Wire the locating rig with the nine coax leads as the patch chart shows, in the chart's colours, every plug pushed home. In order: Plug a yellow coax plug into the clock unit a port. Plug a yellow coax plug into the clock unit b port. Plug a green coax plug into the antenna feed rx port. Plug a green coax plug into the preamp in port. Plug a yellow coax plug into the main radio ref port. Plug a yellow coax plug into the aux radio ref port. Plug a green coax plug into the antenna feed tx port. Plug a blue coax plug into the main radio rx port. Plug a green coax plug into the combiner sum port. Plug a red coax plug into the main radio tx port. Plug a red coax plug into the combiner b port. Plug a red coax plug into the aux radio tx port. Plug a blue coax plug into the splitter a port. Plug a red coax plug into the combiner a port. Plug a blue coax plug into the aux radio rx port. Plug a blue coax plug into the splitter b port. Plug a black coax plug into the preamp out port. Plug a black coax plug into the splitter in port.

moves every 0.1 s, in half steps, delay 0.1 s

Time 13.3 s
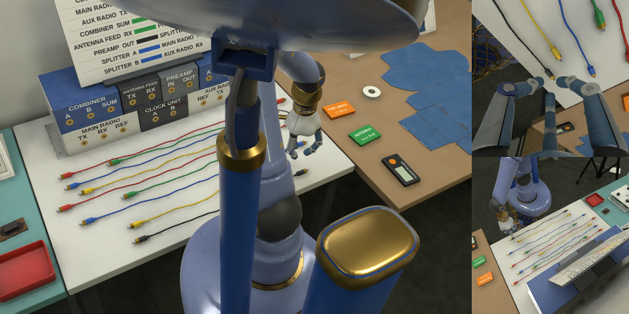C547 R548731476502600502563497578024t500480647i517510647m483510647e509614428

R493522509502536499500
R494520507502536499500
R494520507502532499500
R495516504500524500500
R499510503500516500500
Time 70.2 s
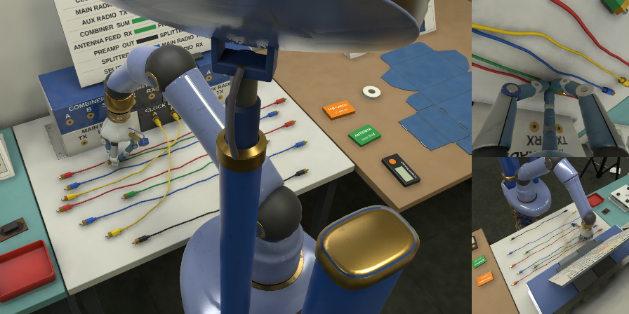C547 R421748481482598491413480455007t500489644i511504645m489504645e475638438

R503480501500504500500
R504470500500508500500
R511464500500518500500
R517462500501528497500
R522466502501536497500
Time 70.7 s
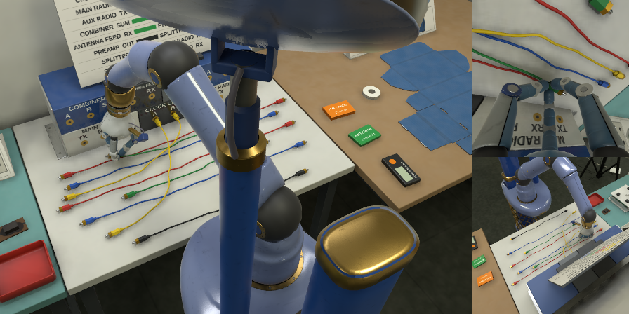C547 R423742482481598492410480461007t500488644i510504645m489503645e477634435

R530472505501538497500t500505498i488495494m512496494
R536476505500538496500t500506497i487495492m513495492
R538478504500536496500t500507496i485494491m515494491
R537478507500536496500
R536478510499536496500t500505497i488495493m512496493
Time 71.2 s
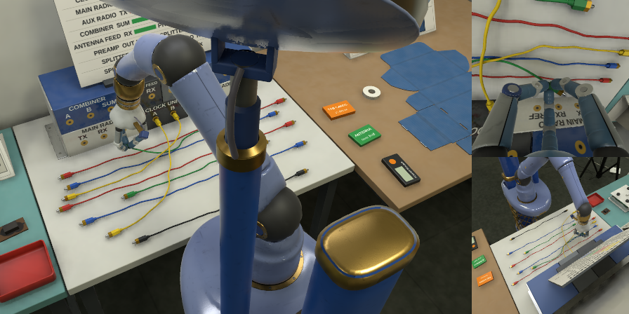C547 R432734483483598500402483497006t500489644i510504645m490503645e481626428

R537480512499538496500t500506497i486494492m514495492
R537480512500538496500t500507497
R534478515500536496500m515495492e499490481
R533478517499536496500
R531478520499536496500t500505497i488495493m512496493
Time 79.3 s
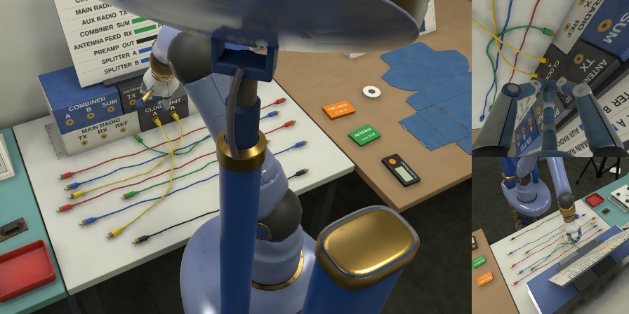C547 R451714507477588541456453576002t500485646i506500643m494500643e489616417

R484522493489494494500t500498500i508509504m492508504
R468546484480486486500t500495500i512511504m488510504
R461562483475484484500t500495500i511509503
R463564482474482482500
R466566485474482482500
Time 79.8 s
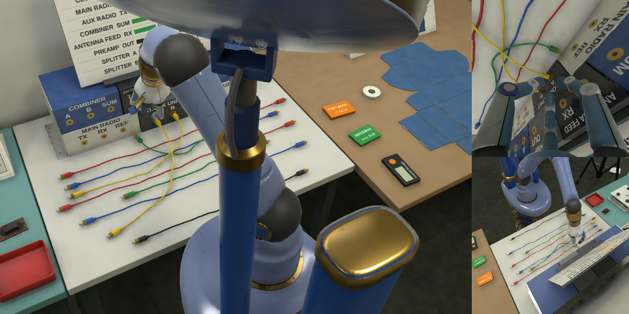C547 R445724504483595525445469577022t500480646i516509646m484509646e482622422

R466566485476484482500m499501500
R475560486479486485500
R482550488484486487500e464552525
R490536491487490490500
R493522494493494494500
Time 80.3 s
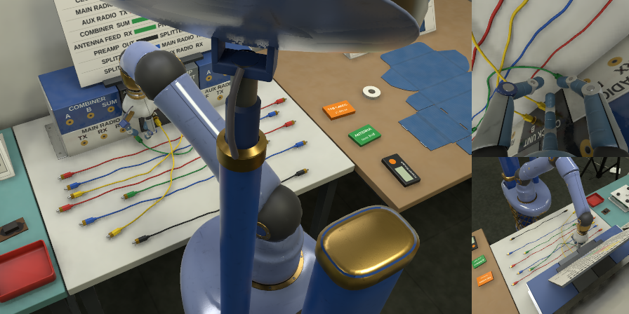C547 R438740500496600505431494572025t500480646i518510647m482510646e470638431

R499510496
R501502497500500500500
hold
R500498500
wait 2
R499514503
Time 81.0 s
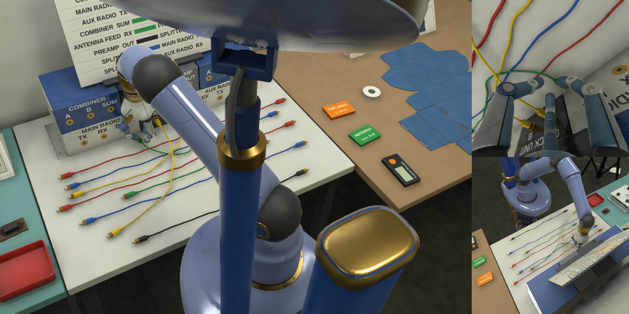C547 R438742499498600503430496571025t500480646i518510647m482510646e468641433

R498530505
R498530505
R499522503
R501516502
R501512502
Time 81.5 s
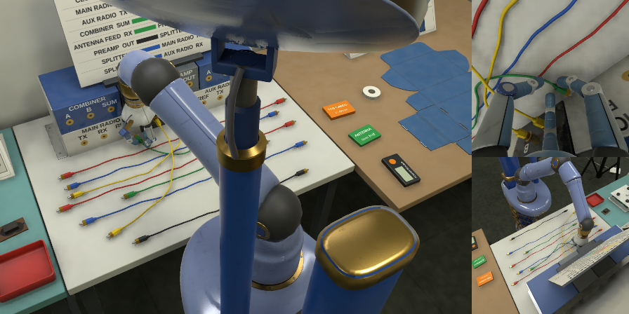C547 R437748500498600503430496571025t500480646i518510647m482510646e467644435

R500508500
R500508500
Rt500499501
R500506500
hold
Rt500498501
Rt500501501i498499500m502499500
Rt500503501i496497500m504498500
Rt500503501m504498500
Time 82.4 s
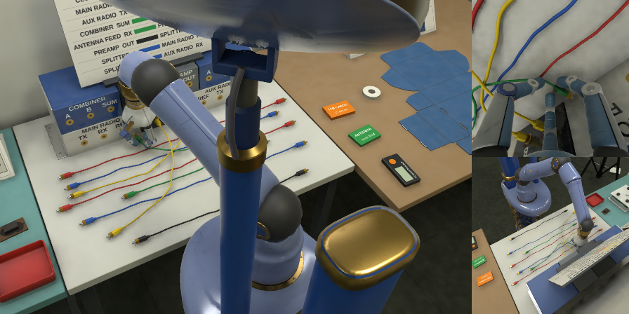C547 R437749500498600503430497571023t500482646i517510647m483510647e467645435

Rt500504500i496497500m504498500
Rt500499500i495498500m504498500
Rt500499500i495498500m504498500
Ri495498500m504498500
Ri495497500m505497500
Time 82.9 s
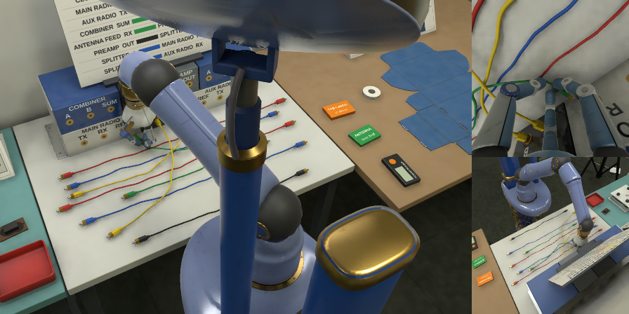C547 R437749500498600503430497571013t500483646i511507647m488507647e467645435

Ri495497500m505497500
Ri495497500m505497500
Ri494497499m505497499
Ri493497499m506497499
Rm506497499
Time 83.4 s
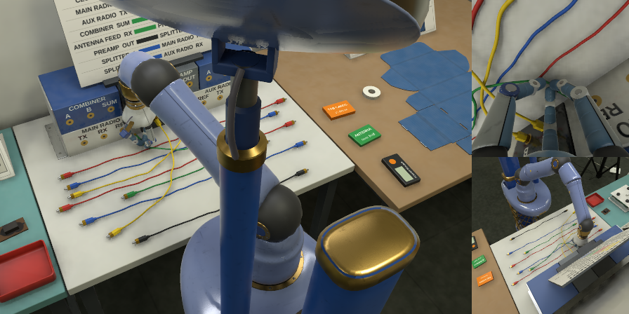C547 R437749500498600503430497571005t500483646i506503648m493503648e467645435

Rt500501500i495498497m504499498
Rt500506498i488494493m511495494
Rt500511495i482491488m517492489
Rt500514494i479490486m520491487
hold
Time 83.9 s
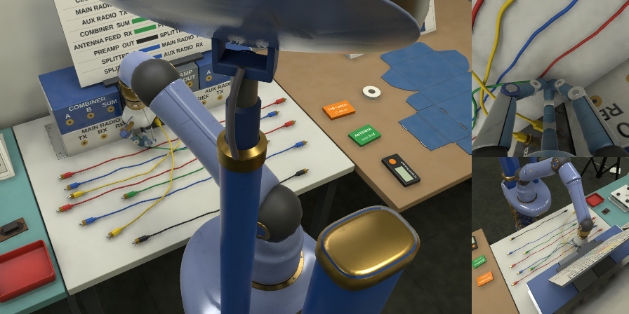C547 R437750500498600503430496571000t500488644i505499647m494499647e467645435

R502502499t500508496
hold
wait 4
R504502499
R508500493
R513500489
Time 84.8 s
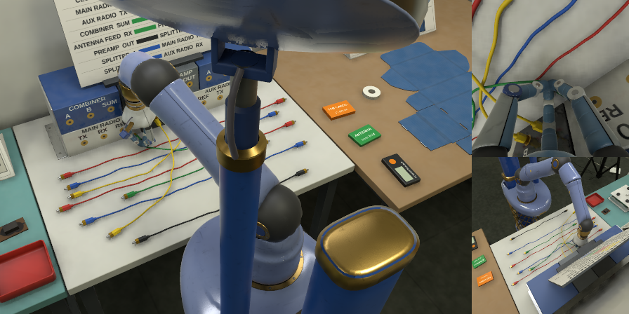C547 R437750500497600503430496571000t500489644i505499647m494499647e467644435

R517500483
R518500480t500497502i495501499m505501499
R518500480t500500502m506501499
R516500481i495500499m506500499
R510502487t500502501
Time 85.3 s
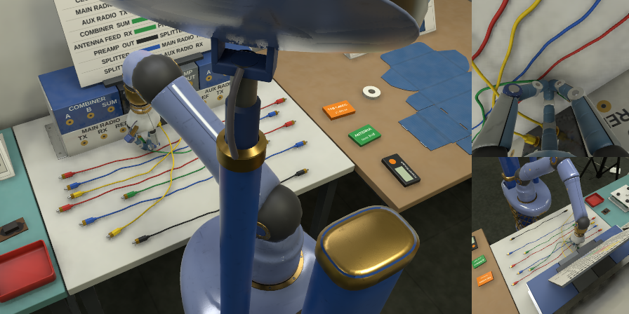C547 R441749496497600503430496571000t500489645i505502649m493501649e469640433

Rt500503501
Rt500503501
Rt500504500
Rt500502500i502500497m501501497
Rt500495500i507503496m496504497
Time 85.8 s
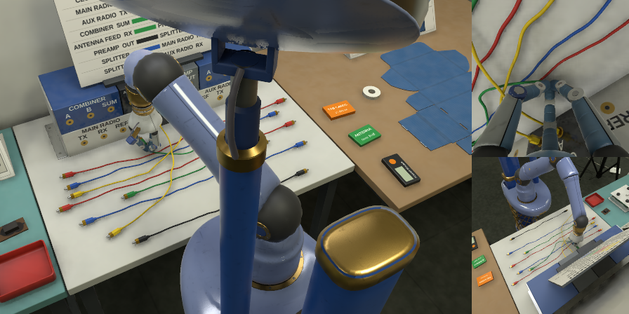C547 R442749494498600503430496571000t500492647i505504649m493503650e469639432

Rt500488499i513507495m491506497
Rt500483499i511506498m490506498
R500500500t500483500i507505501m492504500
Rt500487501i503502502
hold
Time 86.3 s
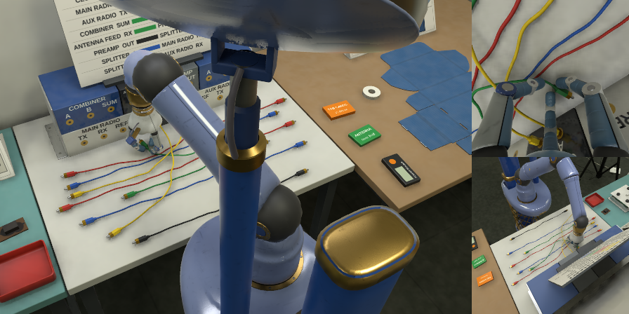C547 R442750494498600503430496571024t500479645i517510645m484509646e469639432

Rt500496502
Rt500498502
Rt500500502
R502498499t500501502
R500490500t500501502
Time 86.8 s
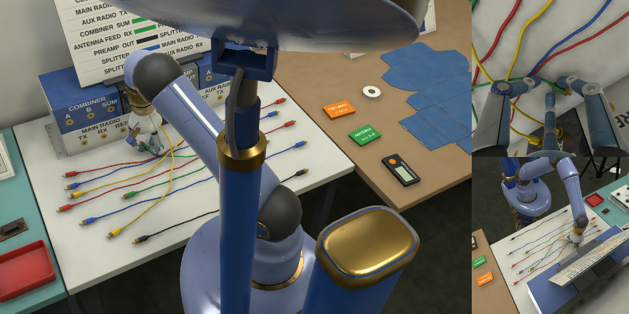C547 R442749494498600503430496571029t500475646i518511647m482510647e469639432

R500482500t500502501
R500478500t500502500
R500480500t500503499
R500488500
Rt500502499
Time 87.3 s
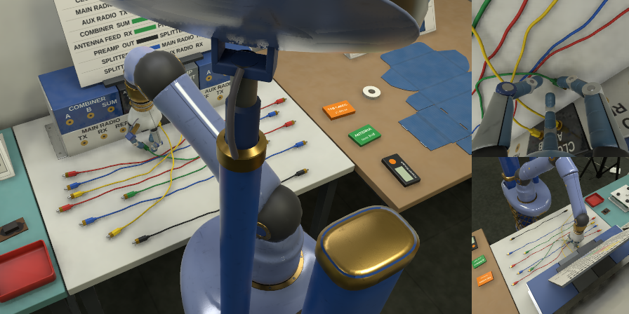C547 R442745494498600503430496571026t500478647i518511647m482510647e470637430

hold
hold
R500476506500502500500
R501454513500504500500
R495462521500504500500
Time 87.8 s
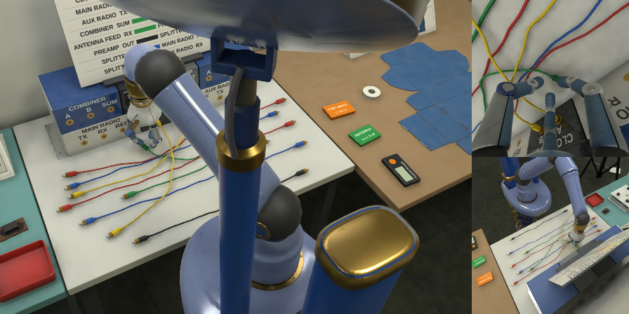C547 R443740495498600503431496572025t500479646i518511647m482510647e471635430

R490482530500504500500
R490498525
R495502515
hold
hold
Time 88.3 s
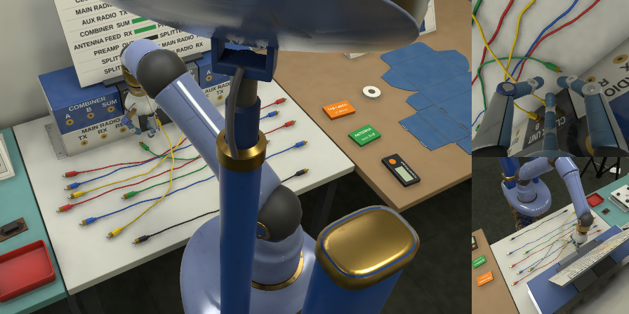C547 R441738500498600503432496573025t500479646i518511647m482510647e471638433

hold
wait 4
R498520488500496500500
R496538478498492501500
R496542478498492501500e486512497
R498536484500494500500
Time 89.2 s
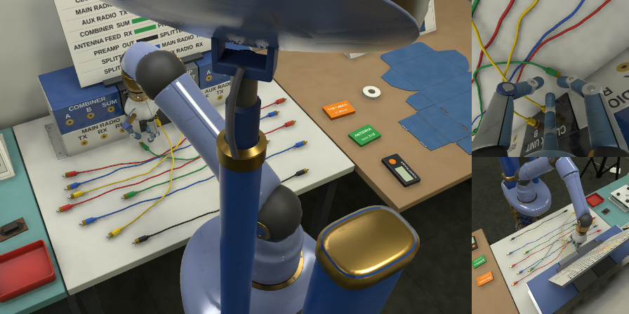C547 R440743497497600502430497571025t500479646i518511647m482510647e469639432

R498528490
R500522496
R500512500
R500506500
R500504500
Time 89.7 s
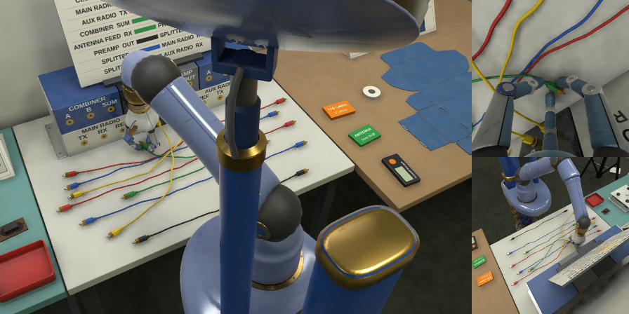C547 R440749495498600502428497569025t500479646i518511647m482510647e468641433

hold
hold
R500502500t500502501i498499500m503499500
R501502497t500504500i496497500m505498500
R503502497t500504500
Rt500505500i496497500m505497500
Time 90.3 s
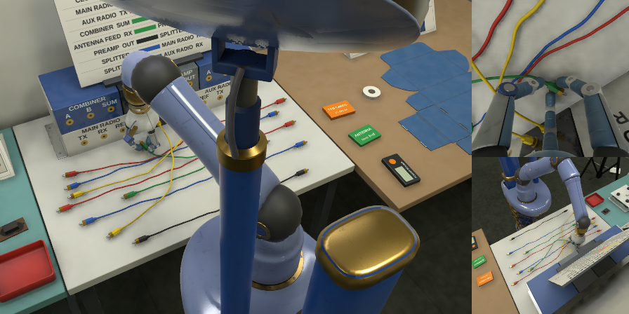C547 R440749495498600502428497569022t500481647i517510647m484509647e468641433

R500504500t500504500i495498500m505497500
Rt500499500i499500500m502498500
Rt500506497i492496496m507496496
Rt500508497i491495495m509495495
R500504500503500503500
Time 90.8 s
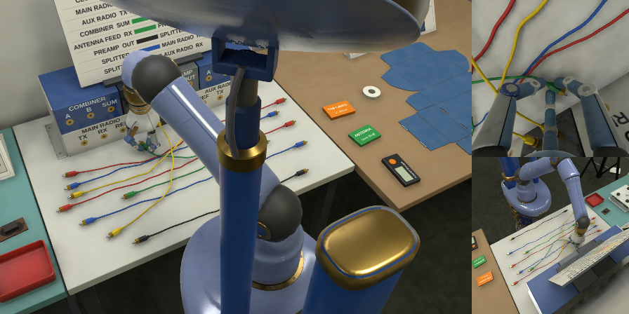C547 R440749495498600502428497569014t500483646i513507647m489506647e468641432

R500502500507500506500t500507498
R500502500507500508500
R500502500507500508500
R500500500510500509500
R500500500510500509500
